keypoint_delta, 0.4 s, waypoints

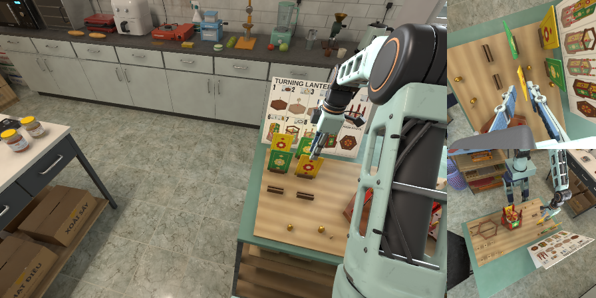R 325 558 544, 0 100 0, 24 0 97, 28. Base. Camera 719, 0 71 71, 100 0 0

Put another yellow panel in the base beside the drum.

R500544500499500501500500501
